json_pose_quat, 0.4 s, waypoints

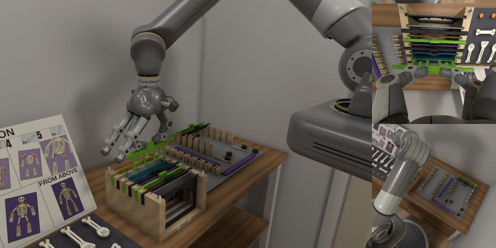R 493 299 201, 0 -1 -100, -13 99 -1, 23, tips 0 -25 157, 30 126 155, 0 21 159, -30 126 155. Base. Camera -159 740 559, 70 -62 -35, -65 -76 4
{"arm": {"position": [0.493, 0.299, 0.201], "rotation": [0.000, -0.064, 0.998, -0.004], "gripper": 0.023, "thumb": [0.000, -0.025, 0.157], "index": [0.030, 0.126, 0.155], "middle": [0.000, 0.021, 0.159], "ring": [-0.030, 0.126, 0.155]}, "base": [0.000, 0.000, 0.000]}

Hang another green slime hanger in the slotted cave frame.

{"arm": {"position": [0.492, 0.301, 0.193], "rotation": [0.000, -0.065, 0.998, -0.001], "gripper": 0.008, "thumb": [0.000, -0.022, 0.155], "index": [0.030, 0.127, 0.155], "middle": [0.000, 0.013, 0.155], "ring": [-0.030, 0.127, 0.155]}}
